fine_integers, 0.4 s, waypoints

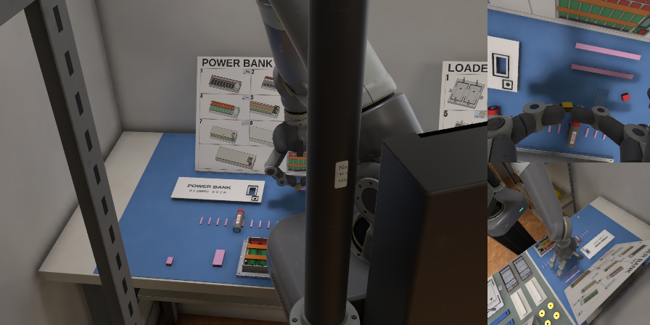R 501 4 62, -1 -1 -100, -25 -97 2, 7, tips 0 -17 158, 30 111 167, 0 13 160, -30 110 168. Base. Camera -499 339 860, 80 -17 -57, -24 -97 -5
50059,369,6207,31004,-4001,-65,680,0,-1728,15756,3034,11133,16736,0,1282,16007,-3034,11000,16780,0,0,0

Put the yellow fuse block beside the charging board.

50052,-2240,6247,30672,-5951,-75,0,0,-1616,15732,3034,11095,16762,0,1060,15839,-3034,10994,16782,28,0,-1
